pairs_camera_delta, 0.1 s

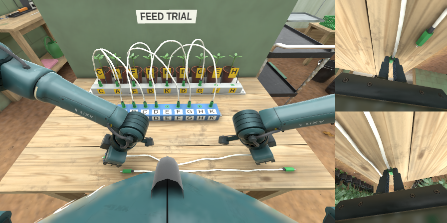R 319 146 470, 58 54 61, 0 -75 66, 12. L -200 151 467, -57 54 61, 0 75 -66, 12. Base. Head 0 48. Camera 481, 0 -67 -74

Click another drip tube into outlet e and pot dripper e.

R: position x=-3 y=-32 z=-4 rotation rx=+0.0 ry=-10.5 rz=+10.8 grip=-11 | L: position x=+14 y=-31 z=-7 rotation rx=+0.5 ry=+9.4 rz=-11.2 grip=-11 | base forward=+0 left=+0 turn_left=+0.0 | head pan=+0.1 tilt=-0.1
